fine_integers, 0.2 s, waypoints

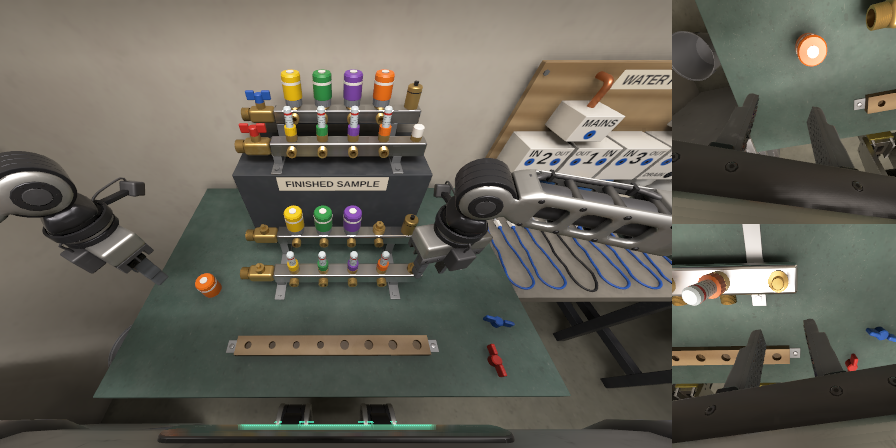R 334 -185 932, 1 1 -100, 21 -98 0, 40. L 318 352 953, 0 0 -100, -42 -91 0, 51. Base. Head 0 50. Camera 117 0 1330, 64 0 -77, 0 -100 0
33399,-18495,93231,-31196,-3262,-134,3997,31824,35189,95278,30651,-6785,-10,5103,0,0,0,-2,8740

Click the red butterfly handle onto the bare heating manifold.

29410,-22843,90634,-31335,-2308,-58,3797,31842,35175,95256,30661,-6786,-9,5103,-9,2,0,-6,8715
